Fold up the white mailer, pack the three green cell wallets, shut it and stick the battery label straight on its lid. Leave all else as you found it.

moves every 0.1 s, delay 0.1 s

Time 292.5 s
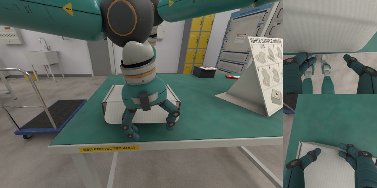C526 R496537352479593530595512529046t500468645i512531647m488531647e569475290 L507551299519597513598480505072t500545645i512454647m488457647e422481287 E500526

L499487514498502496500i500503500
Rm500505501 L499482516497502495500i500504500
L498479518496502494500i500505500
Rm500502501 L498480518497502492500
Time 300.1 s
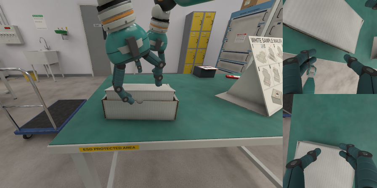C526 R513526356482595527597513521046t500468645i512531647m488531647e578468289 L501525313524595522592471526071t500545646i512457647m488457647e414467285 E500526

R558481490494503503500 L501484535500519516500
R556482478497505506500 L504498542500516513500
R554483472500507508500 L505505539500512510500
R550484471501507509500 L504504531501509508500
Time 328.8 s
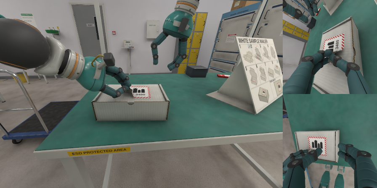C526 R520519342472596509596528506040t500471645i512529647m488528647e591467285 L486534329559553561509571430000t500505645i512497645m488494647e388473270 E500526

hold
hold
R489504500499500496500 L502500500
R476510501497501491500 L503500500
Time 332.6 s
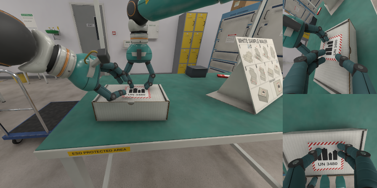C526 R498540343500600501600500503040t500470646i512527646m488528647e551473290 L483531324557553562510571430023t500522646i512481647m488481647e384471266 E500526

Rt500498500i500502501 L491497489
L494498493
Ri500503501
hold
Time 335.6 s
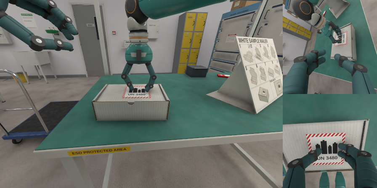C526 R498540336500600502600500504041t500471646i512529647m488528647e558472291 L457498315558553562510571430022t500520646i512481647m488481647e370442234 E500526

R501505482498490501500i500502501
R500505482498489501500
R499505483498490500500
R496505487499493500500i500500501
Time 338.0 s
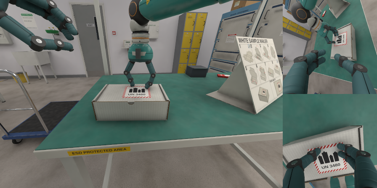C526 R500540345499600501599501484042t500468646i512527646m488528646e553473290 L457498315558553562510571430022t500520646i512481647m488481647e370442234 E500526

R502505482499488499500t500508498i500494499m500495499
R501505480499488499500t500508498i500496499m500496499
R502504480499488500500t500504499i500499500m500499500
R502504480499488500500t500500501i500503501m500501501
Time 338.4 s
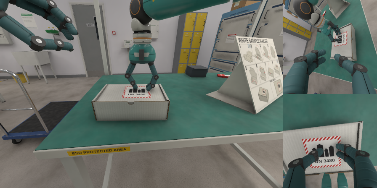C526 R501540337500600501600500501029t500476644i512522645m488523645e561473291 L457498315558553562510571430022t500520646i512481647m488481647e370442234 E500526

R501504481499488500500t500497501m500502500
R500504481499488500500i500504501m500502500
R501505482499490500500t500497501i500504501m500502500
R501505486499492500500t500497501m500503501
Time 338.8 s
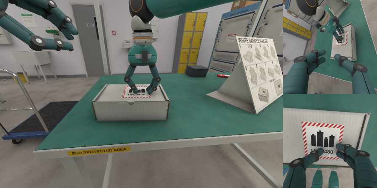C526 R501540330500600501598500518032t500475644i512524645m488525645e566472290 L457498315558553562510571430022t500520646i512481647m488481647e370442234 E500526

hold
hold
Ri500502501
hold
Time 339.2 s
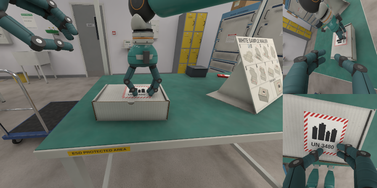C526 R501540328500600501597500523034t500474645i512525645m488525646e567472290 L457498315557553562510571430022t500520646i512481647m488481647e370442234 E500526

R500499498t500496501i500504501m500503501
R500489498t500491501i500508501m500508501
R505474502500501501500t500487501i500513501m500512501
R512461507501502504500t500488500i500512500m500512500
R525457513502504508500
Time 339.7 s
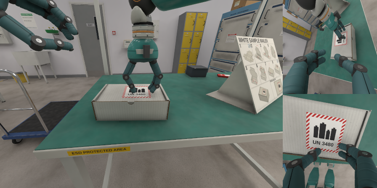C526 R503533328499600501597501522053t500464646i512534647m488534647e570467290 L457498315558553562510571430022t500520646i512481647m488481647e370442234 E500526

R539460521504507512500i500504500
R547465525505508515500
R546468525505508515500
R539472521505507513500
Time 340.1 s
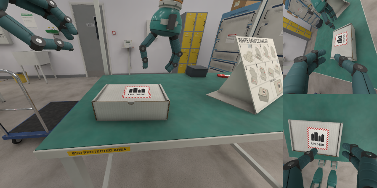C526 R519516337481598508597518513064t500459645i512540646m488540647e591463284 L457498315558553562510571430022t500520646i512481647m488481647e370442234 E500526

R530478516504505510500
R519487511502503506500
R509495505
R502500501
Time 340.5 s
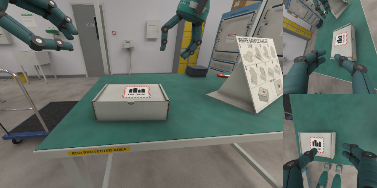C526 R529508344469594515595530508064t500459645i512540646m488540647e598462281 L457498315558553562510571430022t500520646i512481647m488481647e370442234 E500526

hold
hold
hold
hold
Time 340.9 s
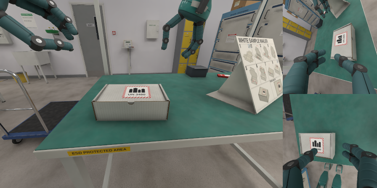C526 R530508344469594514595530508064t500459645i512540646m488540647e598462281 L457498315557553562510571430022t500520646i512481647m488481647e370442234 E500526

hold
hold
hold
hold
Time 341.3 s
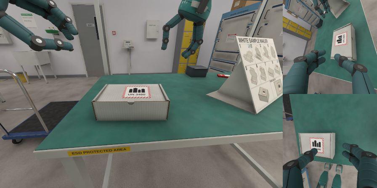C526 R530508344470594514595530508064t500459645i512540646m488540647e598462281 L457498315557553562510571430022t500520646i512481647m488481647e370442234 E500526

done
